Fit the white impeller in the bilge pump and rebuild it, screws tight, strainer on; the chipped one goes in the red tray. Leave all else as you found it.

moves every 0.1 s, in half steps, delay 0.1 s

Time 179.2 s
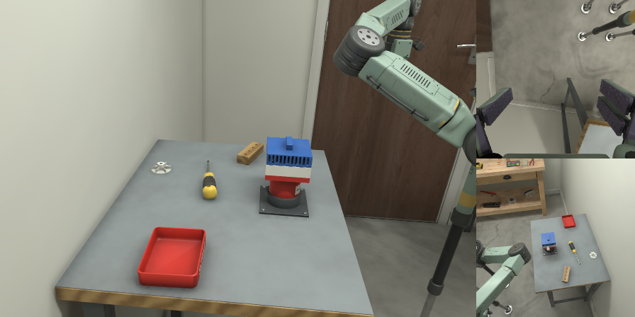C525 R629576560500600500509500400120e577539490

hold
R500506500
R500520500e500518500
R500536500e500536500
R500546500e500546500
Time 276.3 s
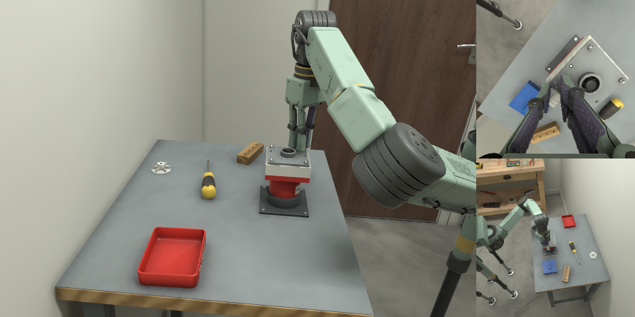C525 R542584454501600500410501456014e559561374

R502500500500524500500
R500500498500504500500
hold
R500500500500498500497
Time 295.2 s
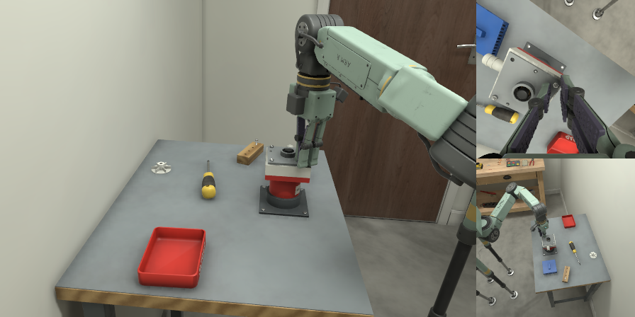C525 R540584434500600500535500406015e575542353

R502500506500620500500e496498504
R504500506500622500500
R504500506500620500500e480534506
R502502504500612500493e492512504
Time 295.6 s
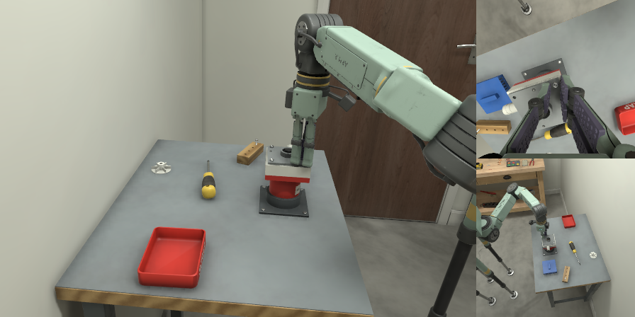C525 R540584435500600500449500414015e573544354

R502500502500570500500
R502500500500528500500
hold
R500500500500500500497
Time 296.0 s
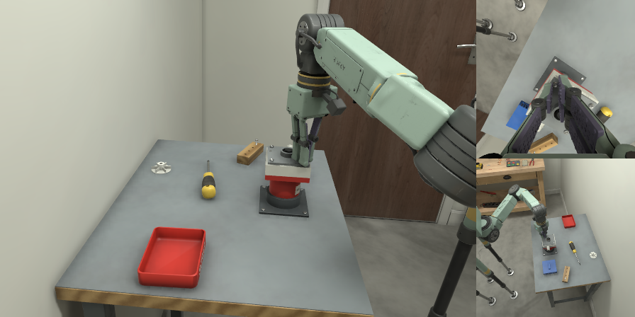C525 R540584436500600500412500453008e572546354

hold
hold
hold
R498500498500450500500e514470500
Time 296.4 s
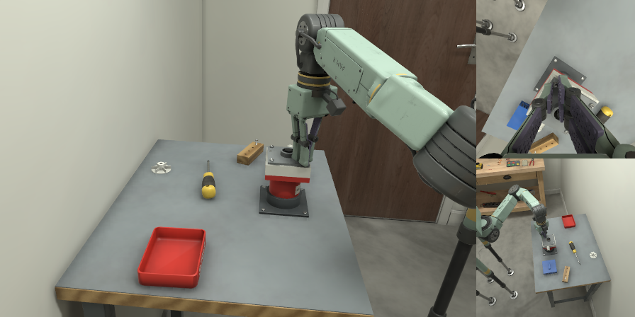C525 R540584436500600500412500453008e572546354

R496500496500400500500
R496500494498380500500
R498500494500378500500
R500500494500378500500e522464500
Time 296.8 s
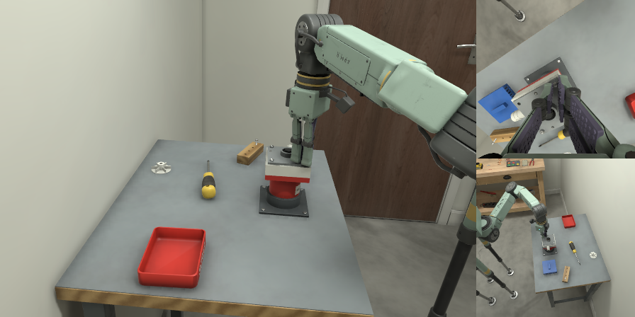C525 R540584435500600500462500407008e578535353

R500500494500380500500e512484498
R502500494500382500500e506496498
R504500496500382500500e504500498
R504500496500380498500e504498498
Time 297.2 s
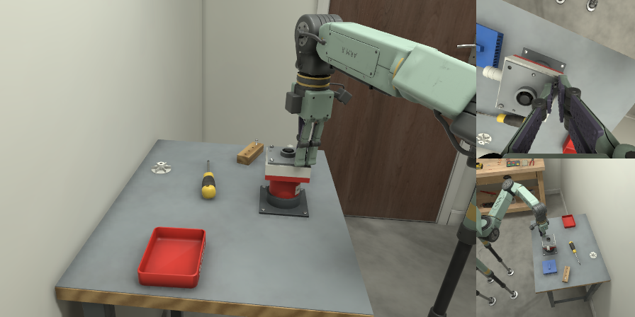C525 R540584434500600500538500408008e579533353

R504500498500380498500e502500498
R506500500500378500500e504498498
R506500500500380500500e504496500
R506500502500380500500e500502500
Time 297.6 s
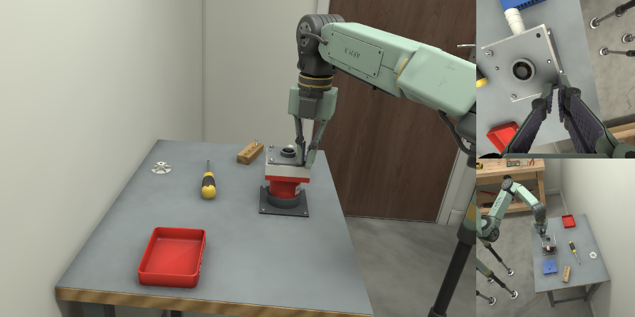C525 R541584433500600500598500482008e581533352

R506500504500378500500e496506500
R504500506500380500500e502494502
R504500506500378500500e500496502
R502500506500378500500e498500502
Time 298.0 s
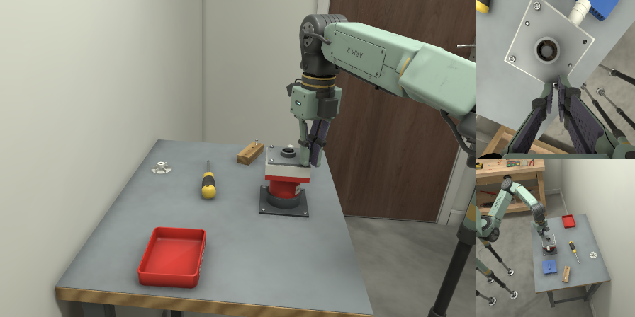C525 R542584433500600500575500566008e581532352

R500500508500380500500e498496504
R500500508500378502500e494500504
R498500508500380502500e492504504
R496500508500382500500e488510504
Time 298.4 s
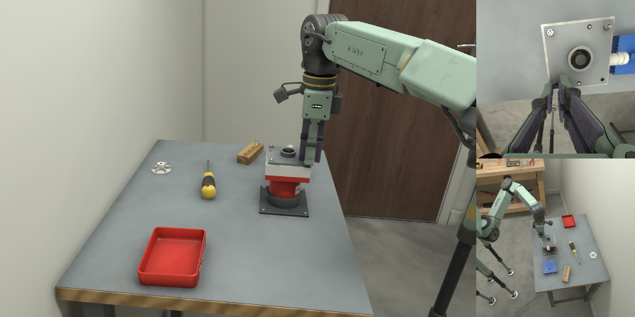C525 R543584434500600500497500600008e580532353

R496500506500378500500e492506504
R494500506500380502500e492506504
R494500504500378502500e496498506
R492500502500378500500e500494504
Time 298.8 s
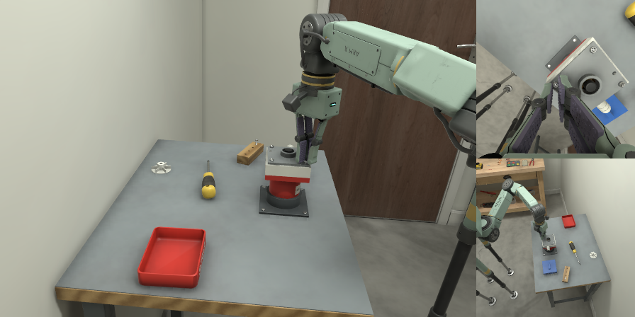C525 R542584436500600500420500560008e579533354

R492500502500388500507e508478506
R494500500500428500500
R498500500500474500500
hold
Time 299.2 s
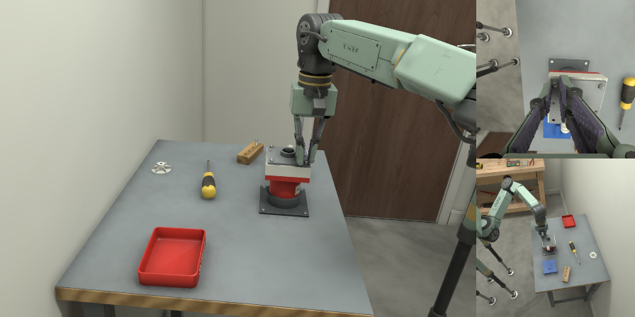C525 R541584436501600500400501500015e580530355

R500500500500508502500
R504498500500550502500
R506496500500596500500
R506498498500618500500e470560494
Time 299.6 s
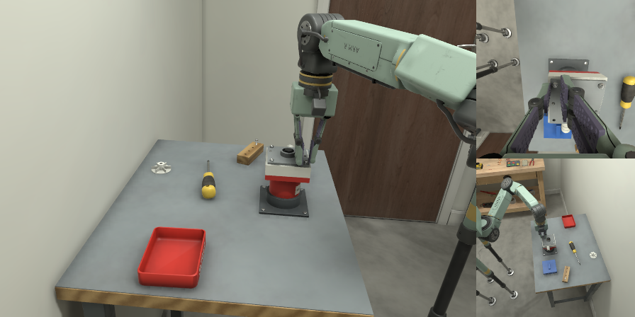C525 R541584436500600500401500514015e580531354

R504500496500620500500
R504502494500622500500e490530496
R504502494498620500500e504500498
R502502494498620500500e502504496
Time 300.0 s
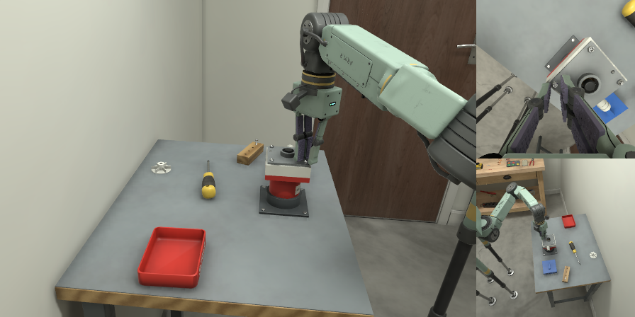C525 R542584435500600500458500591015e576541353

R500502494500618500500e502504496
R498502494500620500500e500510496
R498502494500620500500e502506496
R496500494500620498500e506494498
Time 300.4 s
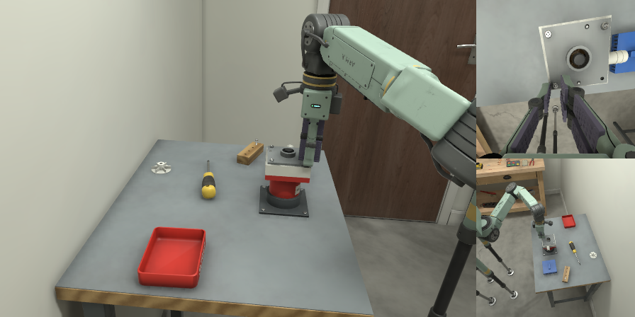C525 R543584434500600500533500594015e576542352

R496500494500618498500e502500498
R494500496500620500500e500500500
R494500500500620500500e502494500
R494500500500622500500e498500502
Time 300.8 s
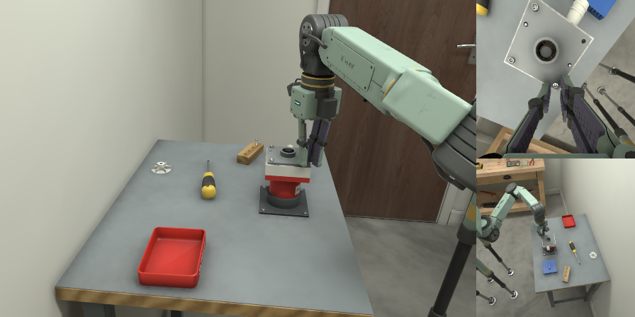C525 R541584433500600500597500524015e576542352

R494500502500622500500e498498502
R492500502502620500500e500494502
R494500504500622500500e496498504
R496500504500622500500e496496506
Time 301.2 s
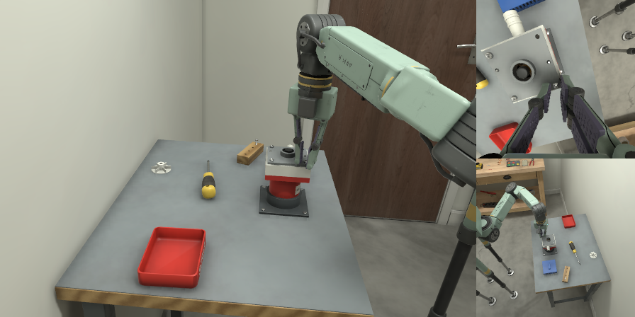C525 R540584433500600500579500439015e575542352

R498500506500620500500e492504506
R498500506500620500500e496498504
R500500508500620500500e494500506
R502500506500618500500e496500504
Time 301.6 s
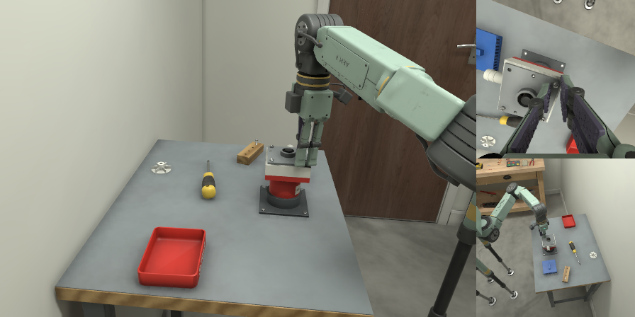C525 R539584434500600500513500401015e575542353

R502500506500620500500
R504500504500620500500e478538508
R504502504500610498493
R502502504500570498500
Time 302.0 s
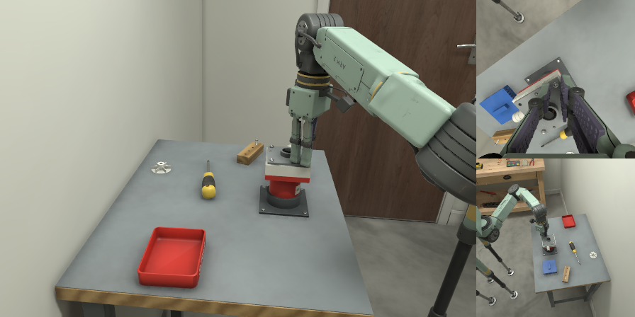C525 R540584435500600500431500427015e572546354

R500500502500528500500
hold
R500500500500500500497
hold
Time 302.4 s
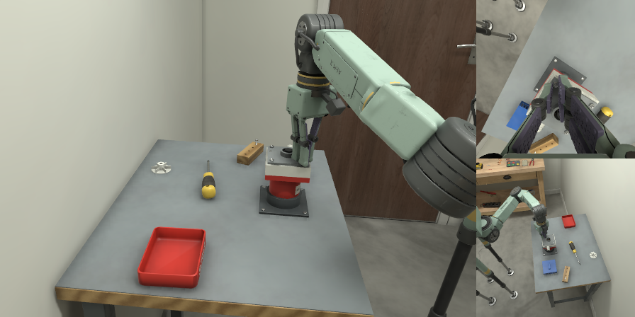C525 R540584436500600500412500453008e570550355

hold
hold
R498500498500450500500
R496500496500400500500
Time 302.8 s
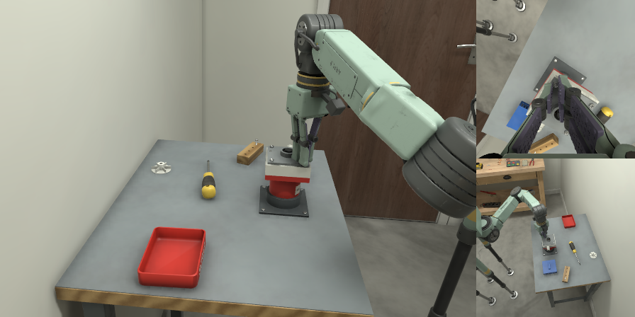C525 R540584436500600500414500449008e570549355

R496500494500382500500e530444492
R498500494500382500500
R498500494498378500500
R500500494498380500500
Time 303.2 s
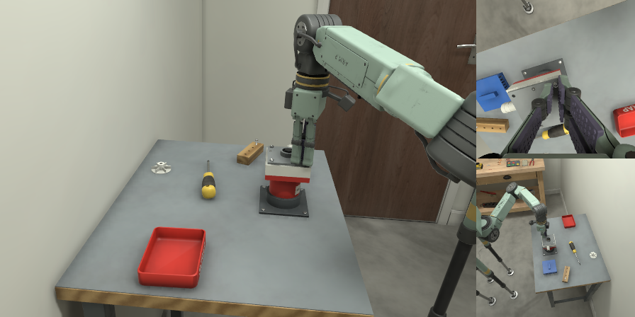C525 R539584435500600501483501401008e577537353

R502498494498380500500e520472498
R502498494500382500500e506498498
R504498496500380500500e508496496
R506498498500380500500e504498498
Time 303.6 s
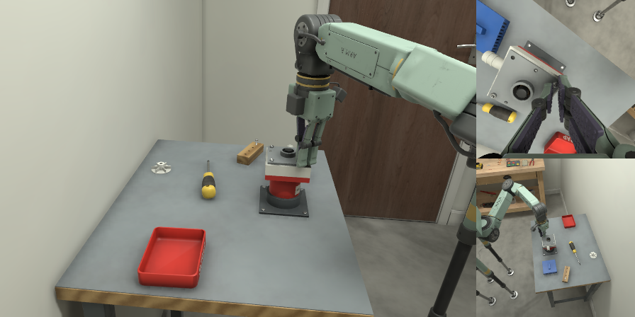C525 R540584433501600500566500425008e580533353

R506498498500380500500e502502498
R506498500500380500500e504496498
R506498502500380500500e502498500
R506498504500382500500e502498500
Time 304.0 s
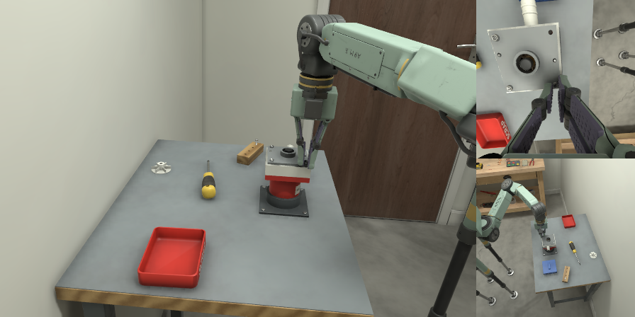C525 R541584432500600500600500494008e581533352

R504498504500380500500e500496504
R504498506500380500500e496502502
R502498506500378502500e494506502
R502498508500378502500e496498504
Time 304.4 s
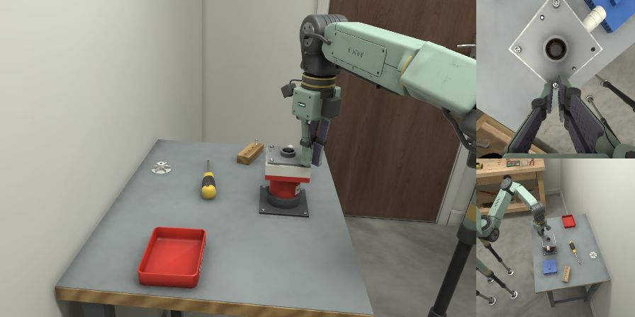C525 R542584433501600500569499573008e581533352

R500498508500382500500e494500504
R498498508500380500500e492504504
R496498508500378500500e494500506
R496498506500380502500e496500506
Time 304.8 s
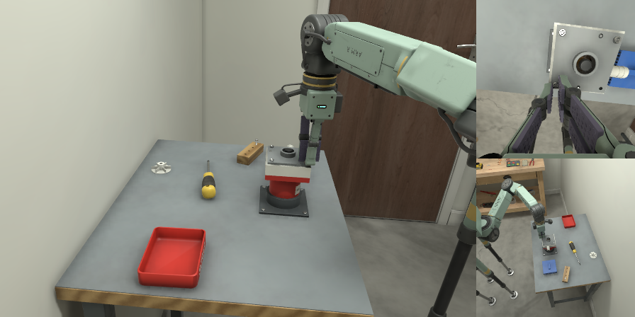C525 R543584435501600500475500597008e580533353

R494498506500380502500e492506504
R492498504500378500500e492502506
R492498502500380500500e496496506
R492498502498386502507e506480506
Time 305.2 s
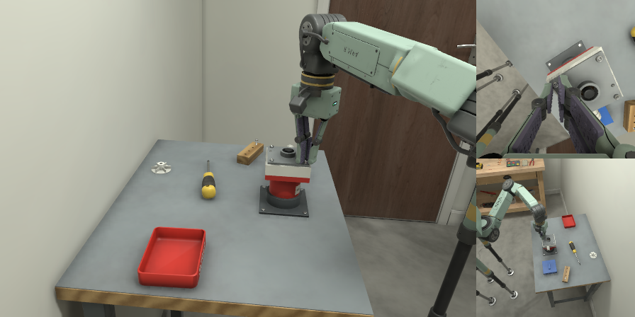C525 R542584436501600501409501541008e579533354

R494498500498430502500
R498498500
hold
R500500500500508500500
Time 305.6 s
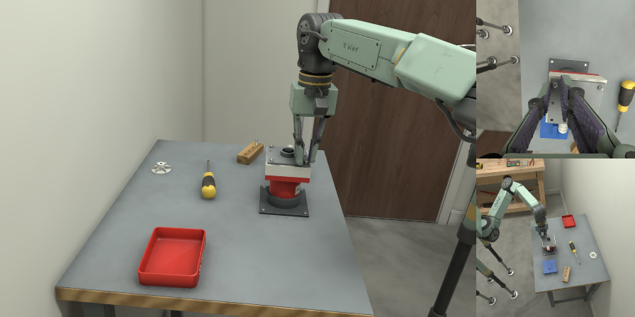C525 R541584436500600500400500499015e580530355

R502498500500550500500
R506498498502594500500
R506500496500618500500e472562492
R506500496500620500500
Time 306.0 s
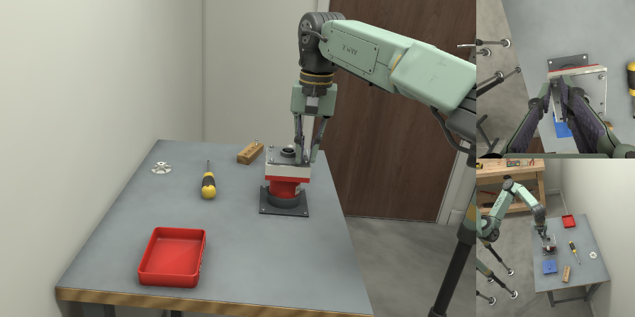C525 R542583436500600500406500534015e578535354

R504500496500620500500e488528500
R504500494500618500500e504498500
R502502494498620500500e502502498
R500504494500620500500e504502496
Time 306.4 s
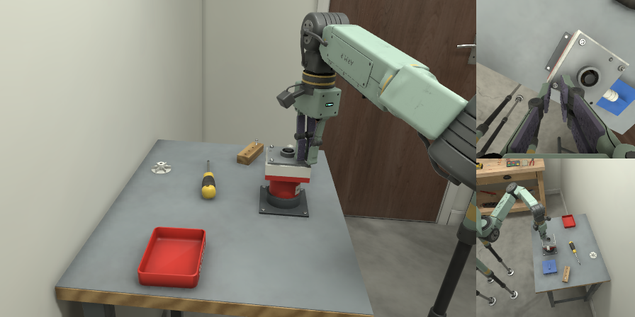C525 R543583435500600500467500595015e575542353

R498504494500620500500e506498496
R498500492500618500500e502502498
R496500494500622500500e502500498
R496500496500620500500e502500498
